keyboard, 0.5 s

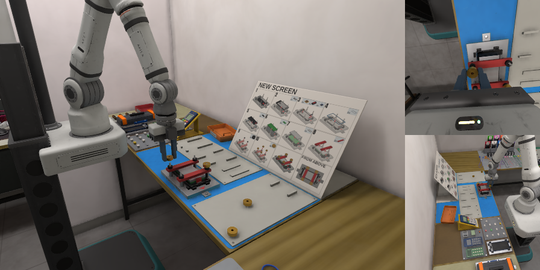R -126 392 810, 0 100 0, 85 0 52, 26. Base. Camera 1305, -1 37 93, 100 3 0

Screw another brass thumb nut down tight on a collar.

> f2 x8
